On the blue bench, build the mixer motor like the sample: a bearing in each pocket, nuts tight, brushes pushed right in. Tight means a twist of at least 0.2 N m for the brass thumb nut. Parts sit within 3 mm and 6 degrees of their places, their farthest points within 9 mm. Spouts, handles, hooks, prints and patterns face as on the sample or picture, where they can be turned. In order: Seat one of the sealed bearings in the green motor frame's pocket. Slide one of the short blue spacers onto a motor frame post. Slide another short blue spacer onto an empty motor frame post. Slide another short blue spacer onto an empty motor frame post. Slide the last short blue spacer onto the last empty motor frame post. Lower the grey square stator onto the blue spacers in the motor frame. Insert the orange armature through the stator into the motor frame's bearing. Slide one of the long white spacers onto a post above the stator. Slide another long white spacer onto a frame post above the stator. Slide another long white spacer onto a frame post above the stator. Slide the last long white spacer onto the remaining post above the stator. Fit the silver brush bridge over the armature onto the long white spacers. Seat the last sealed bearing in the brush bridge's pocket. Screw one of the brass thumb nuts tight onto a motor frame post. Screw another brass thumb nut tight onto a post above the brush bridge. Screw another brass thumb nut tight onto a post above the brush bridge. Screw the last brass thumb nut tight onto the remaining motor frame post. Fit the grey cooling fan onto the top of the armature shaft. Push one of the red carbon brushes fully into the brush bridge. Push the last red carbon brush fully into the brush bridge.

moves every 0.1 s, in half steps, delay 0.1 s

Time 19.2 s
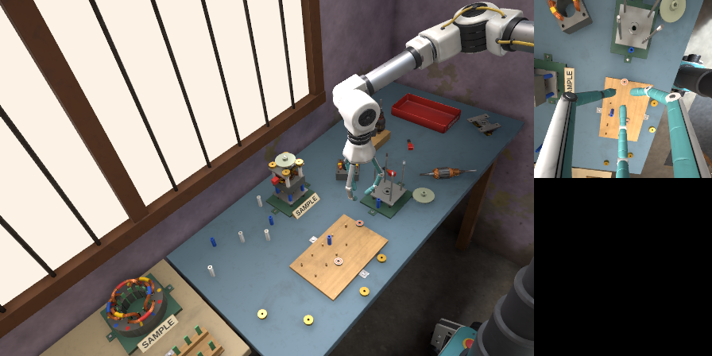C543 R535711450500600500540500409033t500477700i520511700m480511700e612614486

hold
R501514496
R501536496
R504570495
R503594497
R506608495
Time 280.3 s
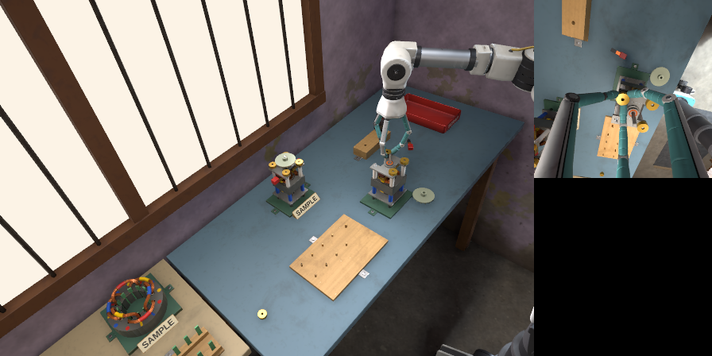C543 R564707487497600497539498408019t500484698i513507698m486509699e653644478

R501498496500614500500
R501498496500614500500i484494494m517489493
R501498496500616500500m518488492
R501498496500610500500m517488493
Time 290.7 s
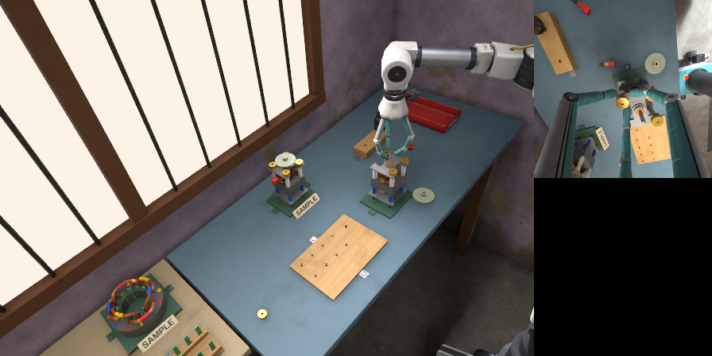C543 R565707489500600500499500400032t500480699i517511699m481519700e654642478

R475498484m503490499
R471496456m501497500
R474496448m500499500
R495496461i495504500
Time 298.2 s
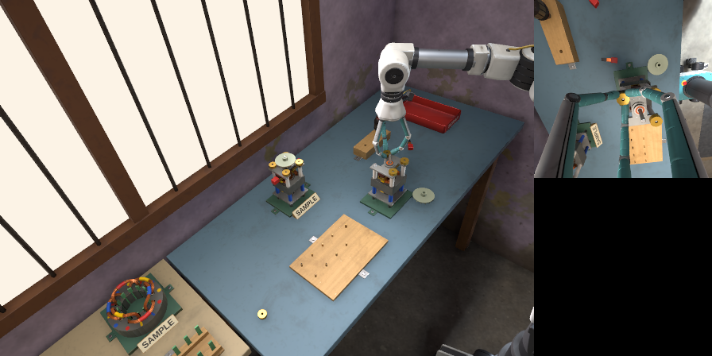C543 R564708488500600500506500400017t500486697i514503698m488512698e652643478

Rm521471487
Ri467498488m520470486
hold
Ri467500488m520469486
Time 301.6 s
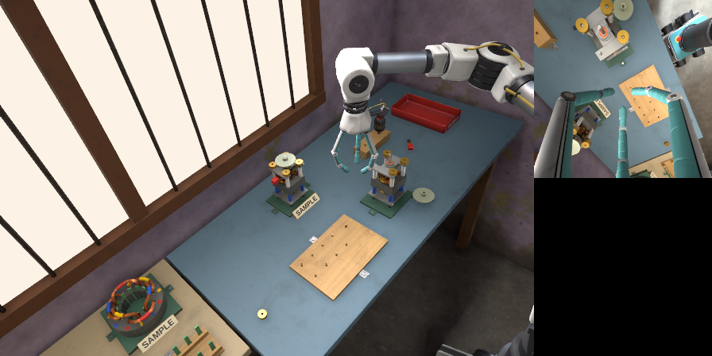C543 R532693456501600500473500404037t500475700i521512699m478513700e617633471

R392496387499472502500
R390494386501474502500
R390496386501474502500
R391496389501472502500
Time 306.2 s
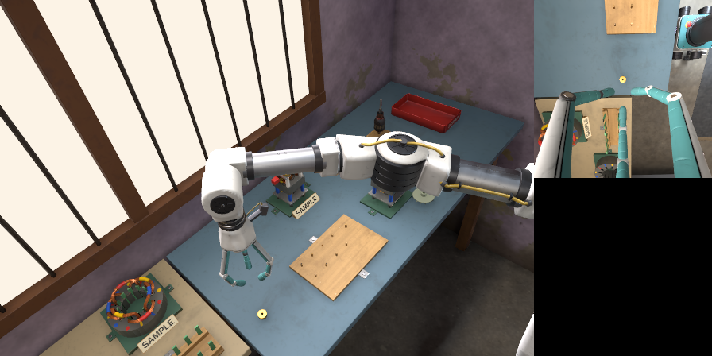C543 R458701379501600500522500402037t500475700i521512699m478513700e545637397

R502636499
R502636499499500502500
R502622499
R502602499
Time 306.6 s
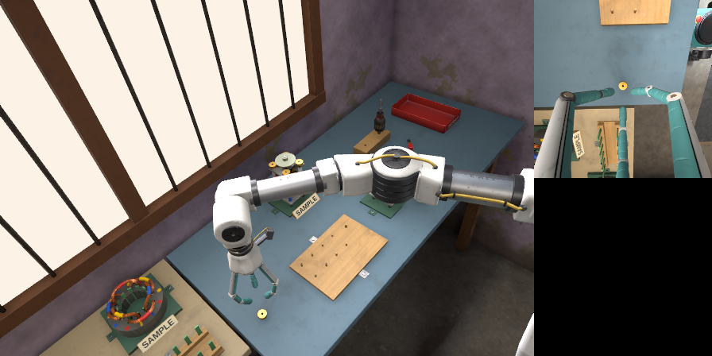C543 R458724379501600500522500402037t500475700i521512699m478513700e545649399

R502574499
R503550497
R501526496
hold
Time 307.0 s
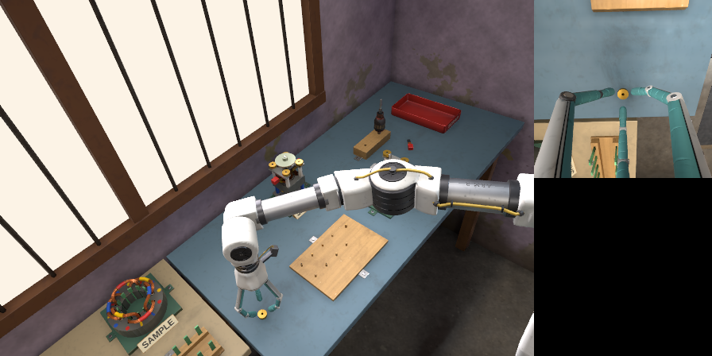C543 R458739379500600500522500402037t500475700i521512699m478513700e545657399

hold
hold
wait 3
R499510498
R497520495502500501500
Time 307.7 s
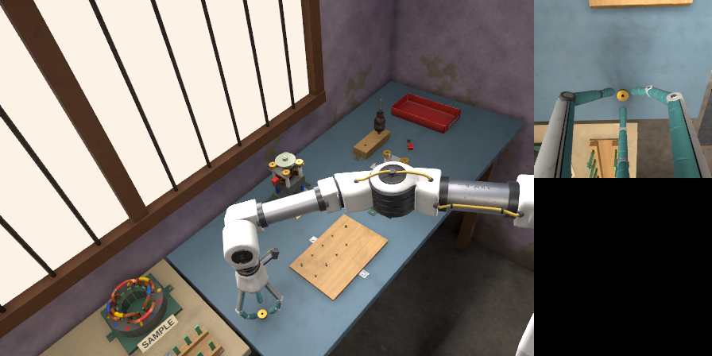C543 R458741379500600500522500402037t500475700i521512699m478513700e545658399

R498530493
R500528494
R501518498
hold
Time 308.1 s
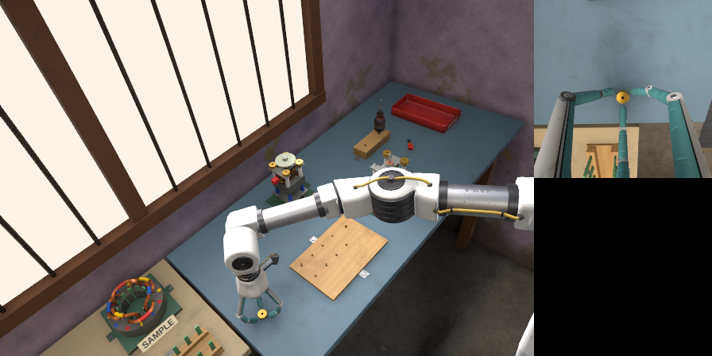C543 R458746379500600500522500402037t500475700i521512699m478513700e545660397

R502500499
hold
hold
Rt500503500i497499500m503499500
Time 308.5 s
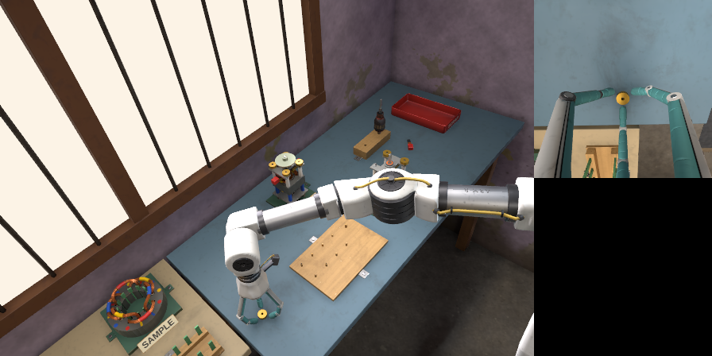C543 R458746379500600501522501402037t500475700i521512699m478513700e545661397

R501500498t500505500i496498500m505498500
Rt500505500i496498500m505497500
Rt500505500i496498500m504497500
Rt500501500i499499500m501499500
R502496499t500505499i493496498m506496498
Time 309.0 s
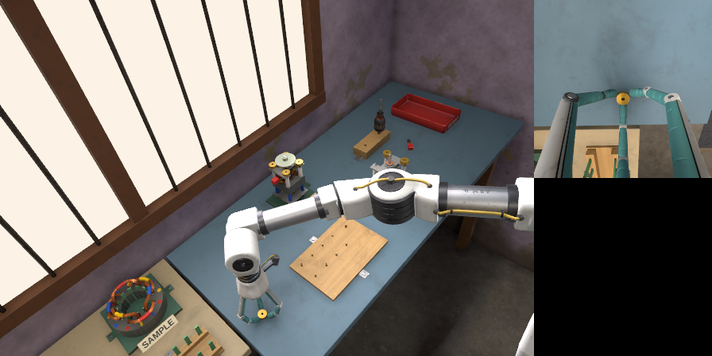C543 R457747379500600500522501402026t500481699i517510699m483510700e545661397

R502480499t500510497i487493496m513493496
R505462504i488493496
R521444521m512494496
R544436542i489493496
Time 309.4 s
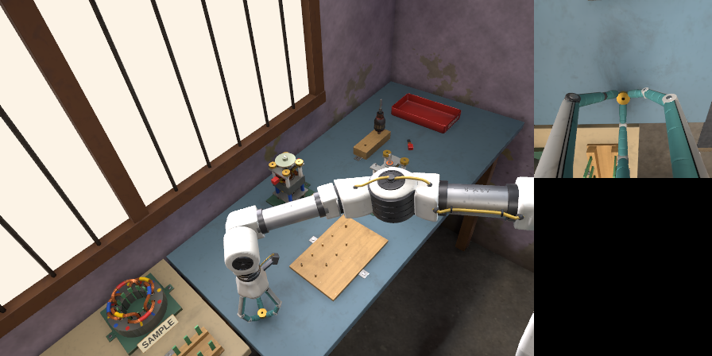C543 R458744379500600500522501402020t500484699i514508699m486508699e545660397

R573438572i488493496m512494496
R592444592500502500500t500509497
R604450606t500510497i487492495m513493495
R608452609t500511496i485491494m515492494
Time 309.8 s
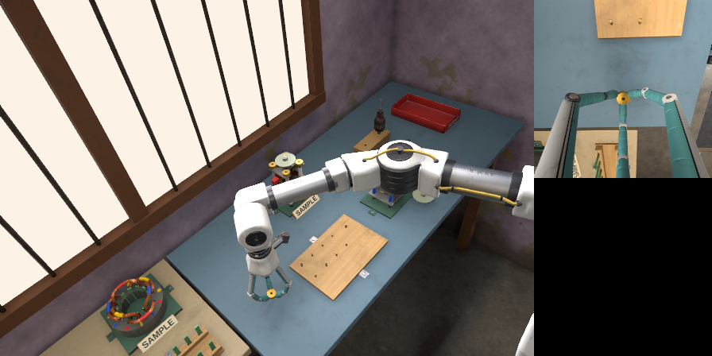C543 R468734389499600501522501402020t500484699i514508699m486508699e554653415

R608452609499502498500t500511496i483490493m516491493
R606452606m516492494
R605454604499502498500
R605454604501502498500
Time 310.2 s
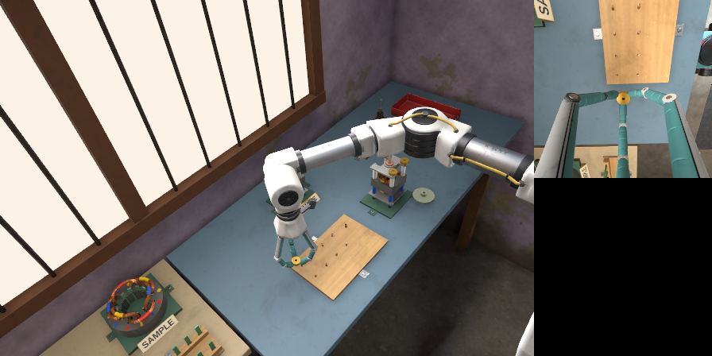C543 R486726409499600501520501402019t500485698i514508699m486508699e572648436

R604454606501502498500
R604452606501502498500
R604452606
R604452606501502498500
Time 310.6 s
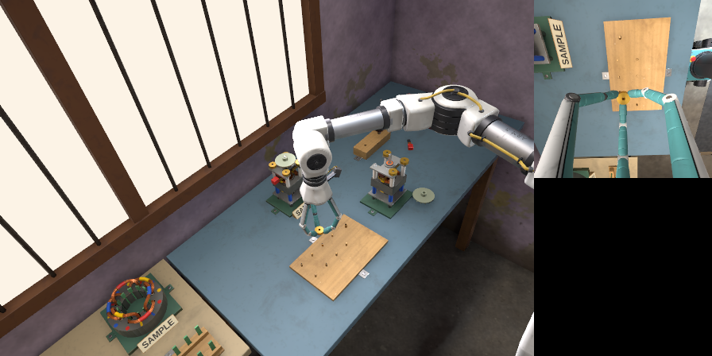C543 R505718428499600501519501402019t500485698i514508699m486508699e592644448

R604452606501502498500
R604452606
R605454604500502500500
R604454606500504500500
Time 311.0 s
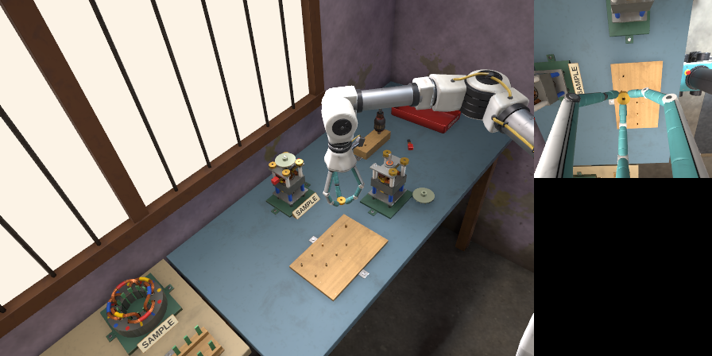C543 R523710447499600501518501402019t500485698i514508699m486508699e613641455

R604452606
R601454603501502498500e591484504
R592462592501502498500
R577474577
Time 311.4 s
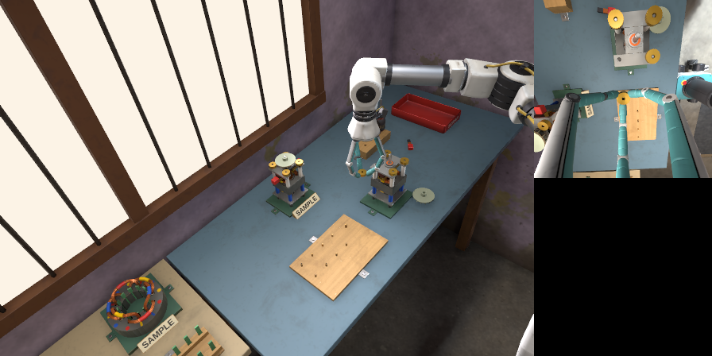C543 R542703466499600500516500401019t500485698i514508699m486508699e631640457

R550496550
R526516524
R507518506
R501510498
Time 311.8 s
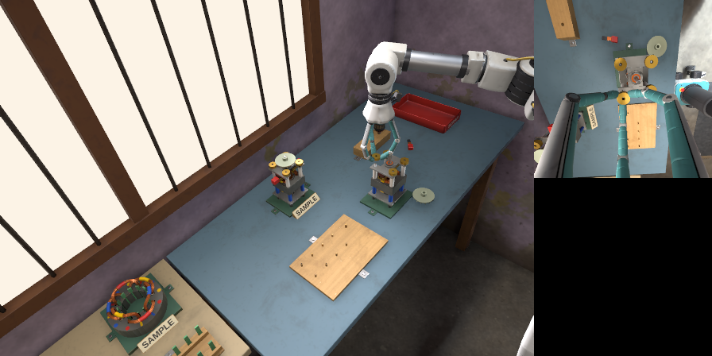C543 R553701477499600500516500401019t500485698i514508699m486508699e639639457

Rt500510497m516493494
hold
hold
hold
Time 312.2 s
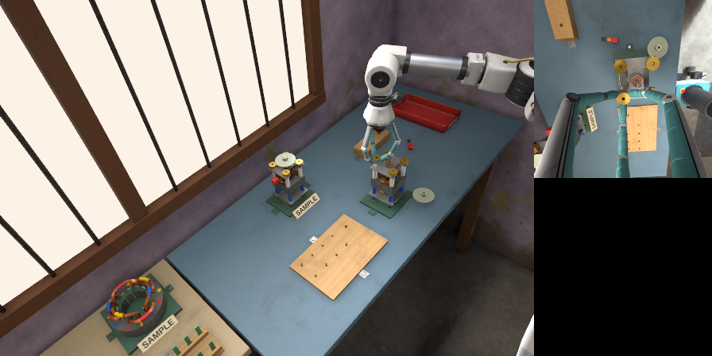C543 R553703477500600500516500401019t500485698i514508699m487508699e639640457

hold
R497496495
R496496493
hold
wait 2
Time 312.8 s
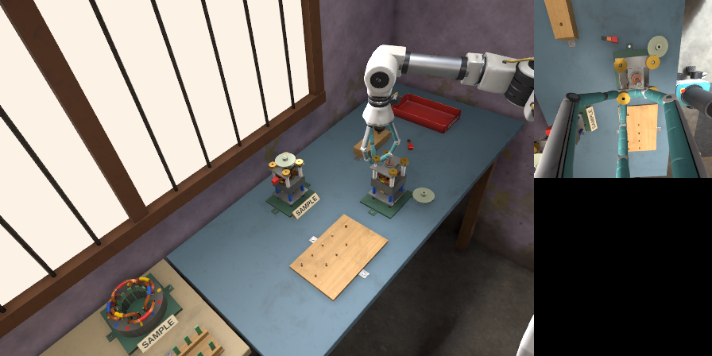C543 R552703477500600500516500401019t500485698i514508699m487508699e639640457

hold
hold
Ri482490492m516493494
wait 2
R502504499501500502500
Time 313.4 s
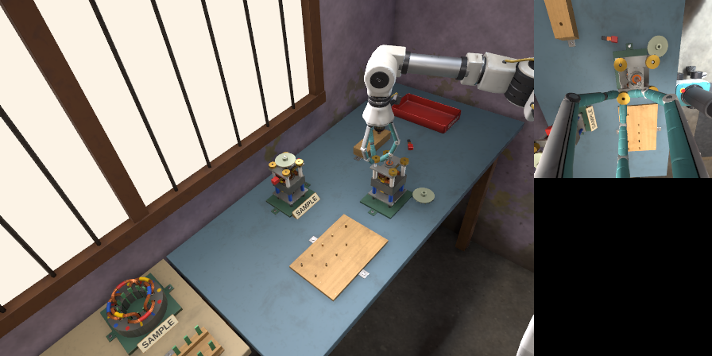C543 R552703477500600500516500401019t500485698i514508699m487508699e639640457

R502510499500500506500
R502516499
R501514496
R501514496
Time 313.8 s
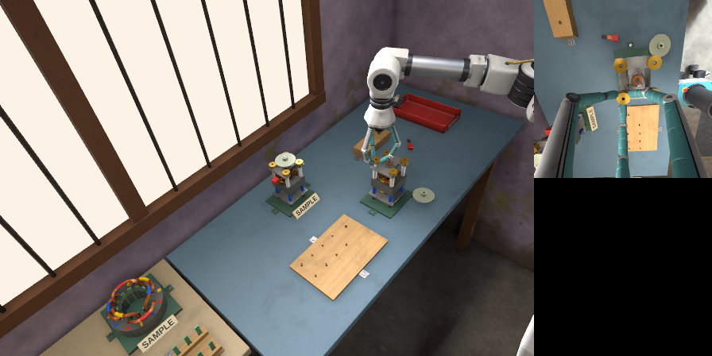C543 R552705477497600500516501401019t500485698i514508699m487508699e641641457

R501512498500506500500
R501508498500540500500
R501502498500576500500
R501500496500604500500i483491494m517492494
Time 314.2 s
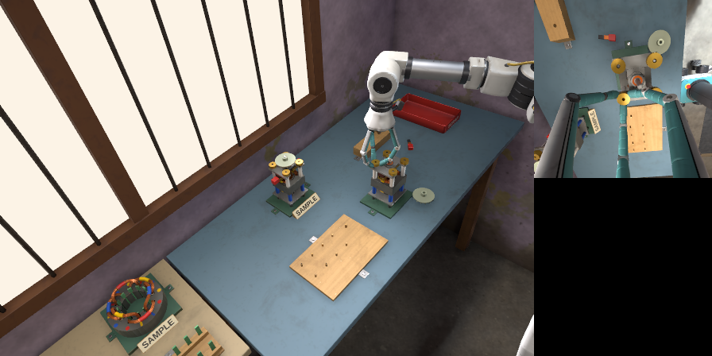C543 R552707477497600501503501400019t500485698i514507698m487510699e641642457

R501500498500612500500e500498500
R501500498500616500500i480496494m515487494
R501498498501616498500
R501498498501616498500t501508498i480497494m514486494
